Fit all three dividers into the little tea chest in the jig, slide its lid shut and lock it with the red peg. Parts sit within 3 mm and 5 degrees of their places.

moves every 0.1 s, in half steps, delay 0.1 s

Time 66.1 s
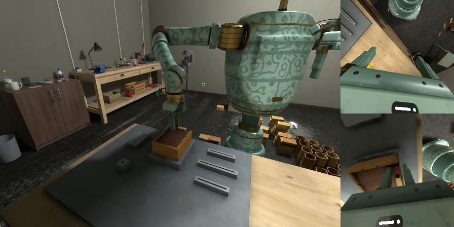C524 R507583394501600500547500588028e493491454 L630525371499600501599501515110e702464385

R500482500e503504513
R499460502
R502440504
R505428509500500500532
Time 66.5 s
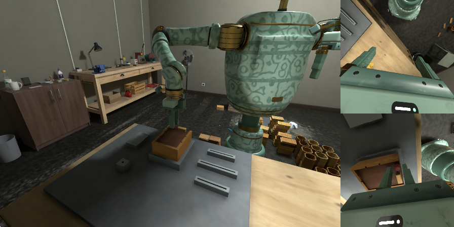C524 R507578394501600500548500588028e493491457 L630525371499600501599501515110e702464385

R509420515e511480540
R510418519e514484540
R510428519
R509444515
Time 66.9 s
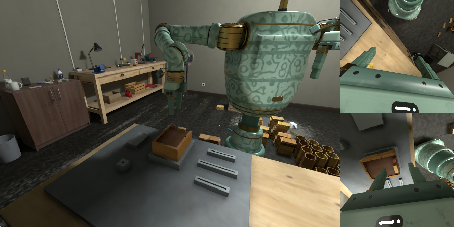C524 R508562397500600500548500588060e496487465 L630525371499600501599501515110e702464385

R505468509
hold
hold
R500500500
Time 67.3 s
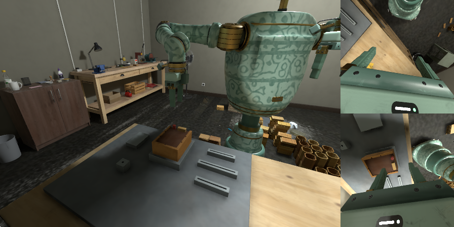C524 R509556398500600500548500588060e497484468 L630525371499600501599501515110e702464385

hold
hold
hold
hold
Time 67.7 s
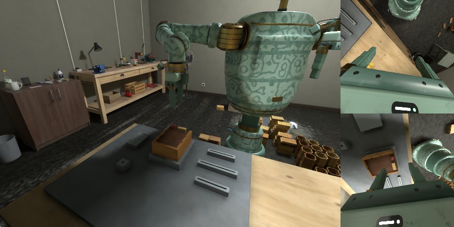C524 R509556398500600500548500588060e497484468 L630525371499600501599501515110e702464385

hold
hold
hold
hold
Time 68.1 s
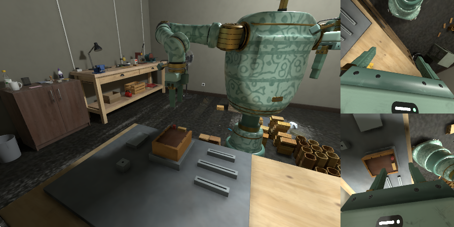C524 R509557398500600500548500588060e497484468 L630525371499600501599501515110e702464385

done
